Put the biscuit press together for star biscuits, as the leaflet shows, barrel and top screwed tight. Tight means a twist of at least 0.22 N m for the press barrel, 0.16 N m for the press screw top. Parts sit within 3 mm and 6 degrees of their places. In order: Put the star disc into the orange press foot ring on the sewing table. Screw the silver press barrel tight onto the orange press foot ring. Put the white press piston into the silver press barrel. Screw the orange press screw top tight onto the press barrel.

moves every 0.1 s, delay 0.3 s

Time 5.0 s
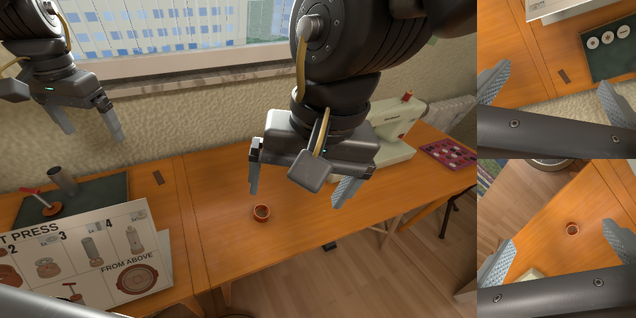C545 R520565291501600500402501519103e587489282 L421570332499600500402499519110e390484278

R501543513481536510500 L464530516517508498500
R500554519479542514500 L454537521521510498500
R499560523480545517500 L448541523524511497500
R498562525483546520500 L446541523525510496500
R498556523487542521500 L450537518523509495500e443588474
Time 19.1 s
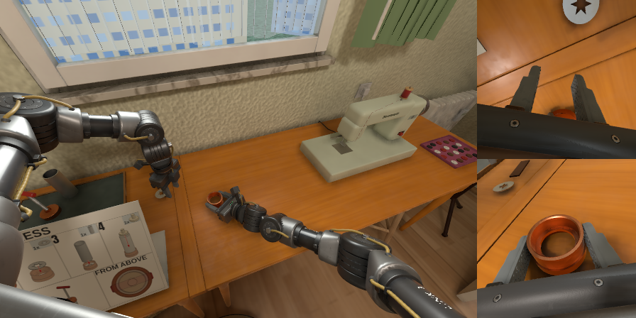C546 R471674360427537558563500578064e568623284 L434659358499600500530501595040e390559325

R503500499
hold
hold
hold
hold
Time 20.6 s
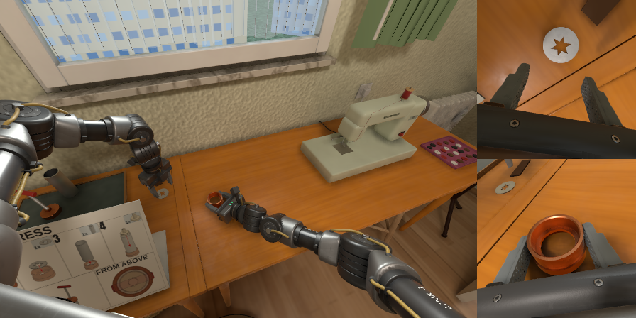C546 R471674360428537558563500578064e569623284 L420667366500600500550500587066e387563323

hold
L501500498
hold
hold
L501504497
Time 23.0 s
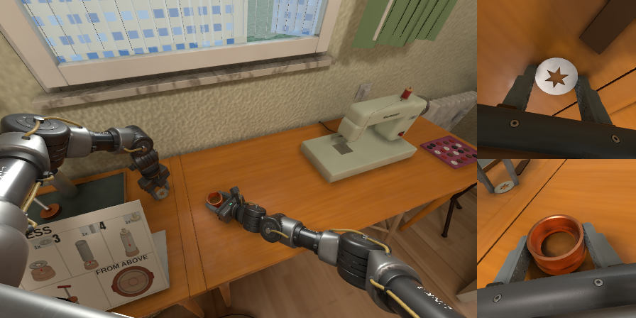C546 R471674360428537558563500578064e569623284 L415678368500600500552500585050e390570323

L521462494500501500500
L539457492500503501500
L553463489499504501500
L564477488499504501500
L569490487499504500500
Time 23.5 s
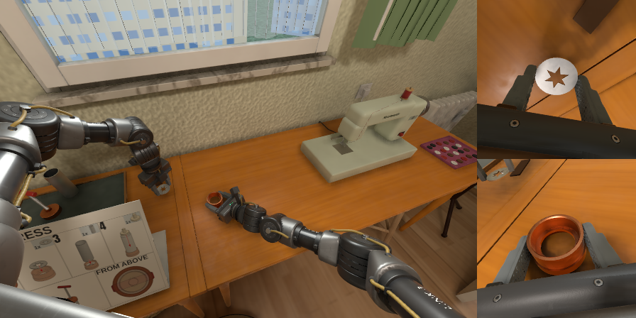C546 R471674360428537558563500578064e569623284 L421667367501600501553499585050e389563324

L570498486500504500500e556506521
L569500486500505500500e559506518
L563501487500504500500e557507514
L554503489500504499500e552507511
L538510492e541511507
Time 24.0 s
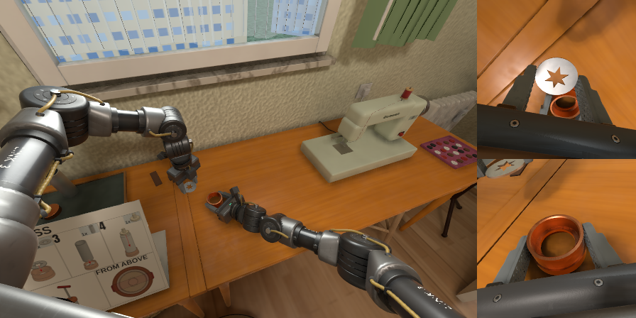C546 R471674360428537558563500578064e569623284 L453658362500600500559500581050e404559331

L521515494500502500500e529514503
L509513497
L503507498
L500503499
hold
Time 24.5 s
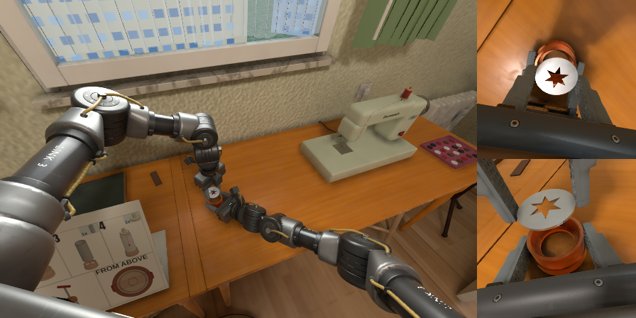C546 R471674360428537558563500578064e568623284 L473662359500600500563500578050e423561335

hold
hold
L500503498
L500505497
L499511496
L499514497
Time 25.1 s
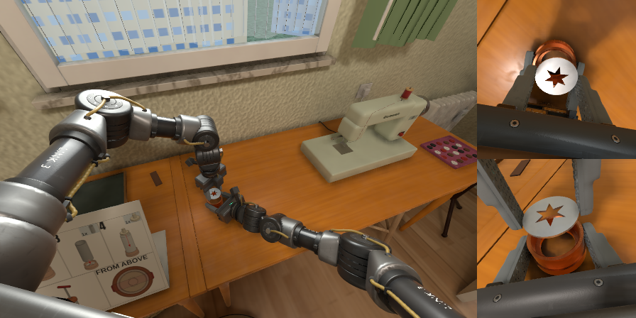C546 R471674360428537558563500578064e569623284 L473664359500600500563500578050e424563335

L499514497
L500509498
hold
L500502498500500500510
hold
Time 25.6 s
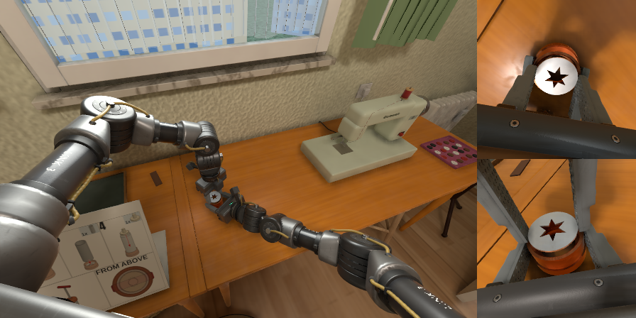C546 R471674360428537558563500578064e569623284 L473669358500600500563500578050e424566335

hold
hold
hold
hold
L497496499
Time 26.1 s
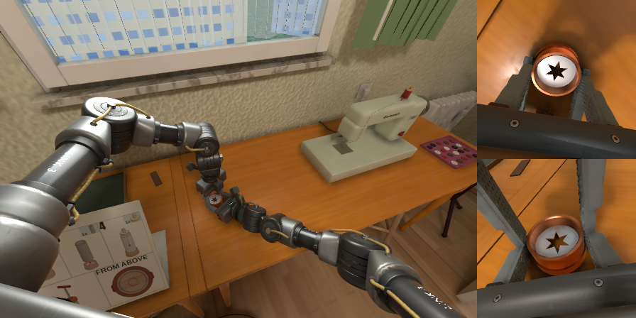C546 R471674360428537558563500578064e569623284 L473669358500600500563500578060e424567335

L491489499501500501512
L477474500501499502500
L462460501502499502500
L445448503502498503500
L434443503503498504500e451459487
L428444504502498504500e450461482
L427451503502499504500e456462479
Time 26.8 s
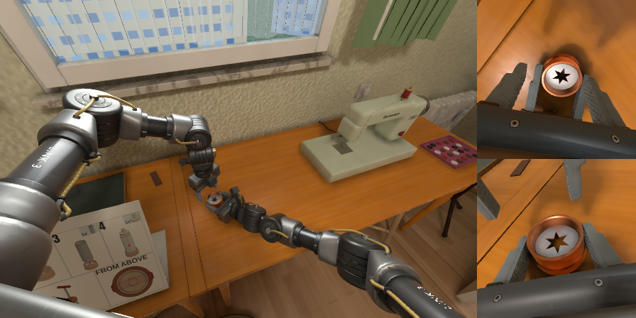C546 R470674360428537558563500578064e568623284 L465660359498600502562500578072e416560334

L428467504502499504500e461470478
L428482503502498504500e466484479
L427493504502498504500e468497480
L428498504503498504500e471504481
L428500504503499504500e472510481
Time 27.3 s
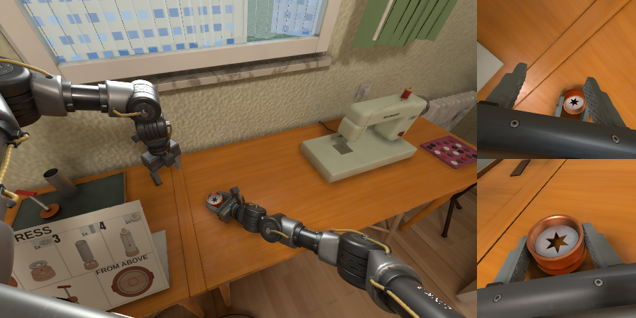C546 R471674360428537558563500578064e569623284 L431636361493600507560499580072e390541323

L428500503503498505500e475509481
L429500503503498504500
L430500504503498504500
L429500504503499504500
L430500504503499505500
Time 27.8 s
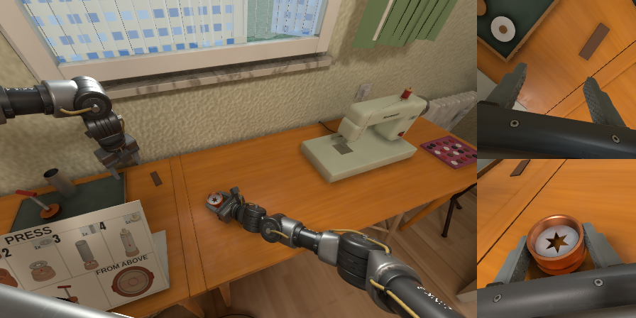C546 R471675360428537558563500578064e569623284 L395634363486599510558500581072e370542309

L430499504503498505500
L431499504503498505500e496512497
L431499504503498504500e498515500
L433499504503499504500e501516504
L440500505503499505500
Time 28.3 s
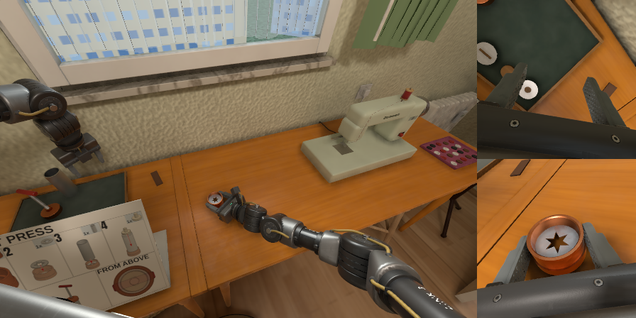C546 R472674361428537558563500578064e571623284 L361635366480597514556500583072e361545299

L448503504503499505500
R504501502 L456510500502497504500
R494501500 L460517497502497502500
R487502496 L505504498500501498500 B500500499
R486502495 L510504494
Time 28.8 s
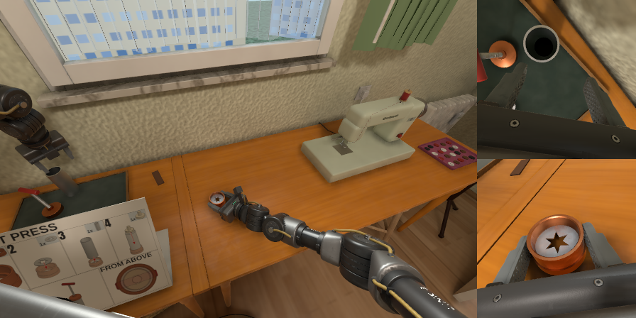C545 R475674362428537558563500578064e573623286 L332634371473595517555500583072e361550299

hold
R499501499 L496503496
hold
L503502501501501499500
L506502501501501499500
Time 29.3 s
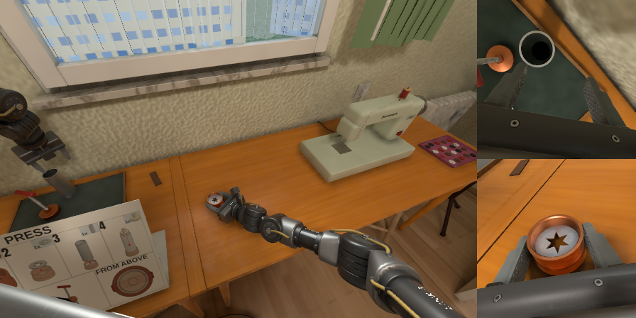C546 R471674361428537558563500578064e569623285 L330634370473595518556500583072e358551297

L508503500
R499501499 L507504498
hold
hold
R502501499 B500500500
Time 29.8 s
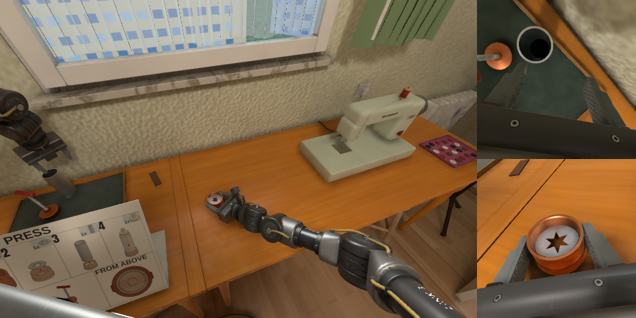C546 R471674360428537559563500578064e569623284 L331634370474595519556499583072e357551296

L502499499501499502500
L501499499503497504500
L497500499505492509500
L493501498508488514500
L487504497509484520500
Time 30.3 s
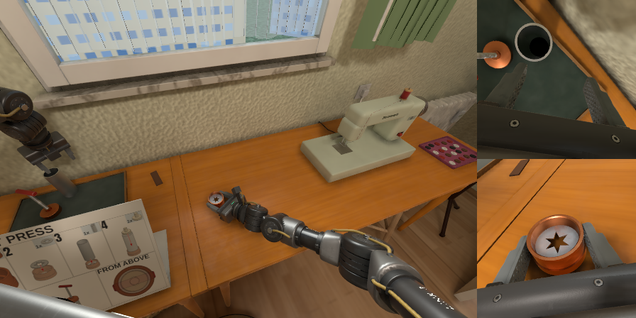C546 R473674361428537558563500578064e572623285 L334635371473594519556499583072e360551297

L483505496509483522500
R505501501 L483505496508484522500
L486504496507485520500
L490504496504489515500
L492504495502493509500
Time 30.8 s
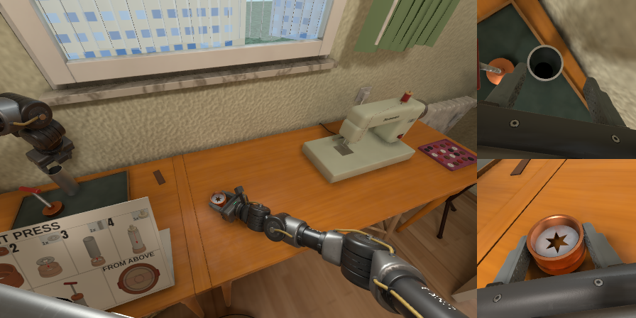C545 R479675363428538558563499578064e580623287 L333638372447582522538500593072e367553301

L494503495
hold
hold
hold
hold
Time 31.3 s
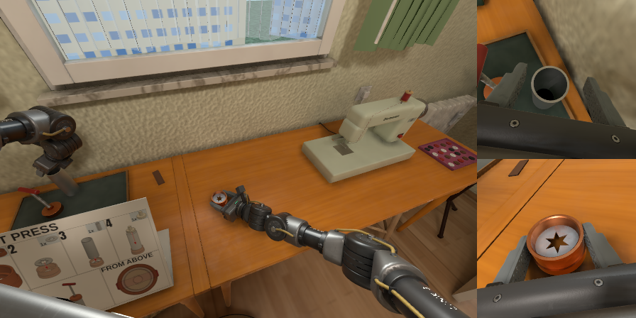C545 R478674363428537558563500578064e578623286 L324639371427566517523500597072e370558306

hold
hold
L504501497
L505504497
L505510497
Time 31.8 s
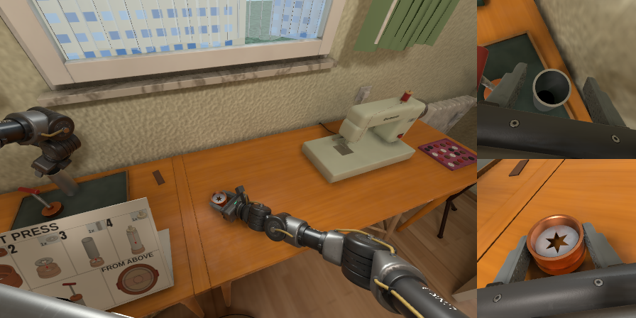C545 R478674363428537558563500578064e578623286 L324640370427567517523500597072e370558306

L504516497
L502521497
L501521497
L502516497
L503509497
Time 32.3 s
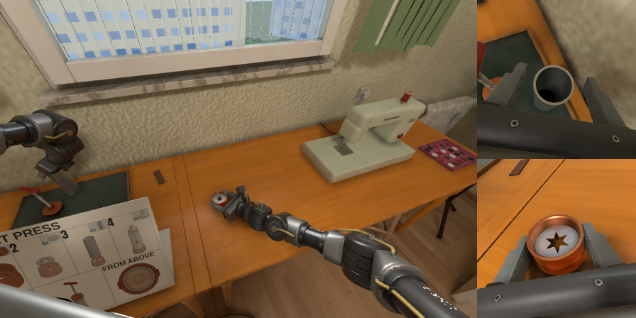C545 R479675363428537558563500578064e579623287 L325643371427566517523500597072e372560308

hold
hold
hold
L503501496500499500468
hold
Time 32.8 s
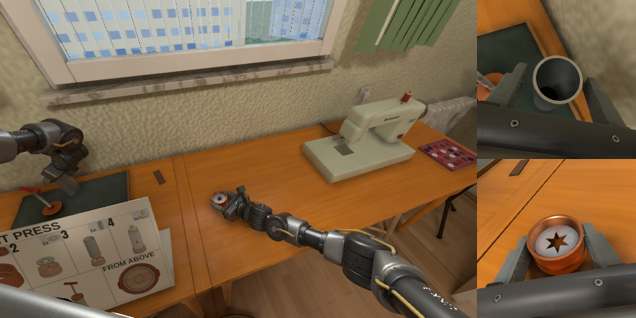C545 R479675363428537558563500578064e580623287 L325650371427566517523500597072e374563309

L503501497
hold
hold
hold
hold
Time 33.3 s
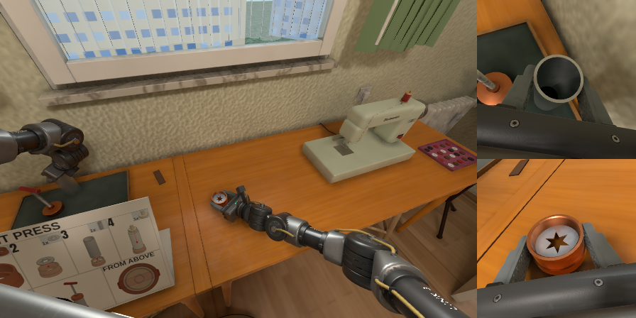C545 R479675363428537558563500578064e580623287 L325650371427566517522500597051e374563309

hold
L503495497
L505488498500502499500
L513477501500510500500
L524470504500520500500
L541474508499533500500
L557486511499543500500e466499449
L569495515500549500500e469507449
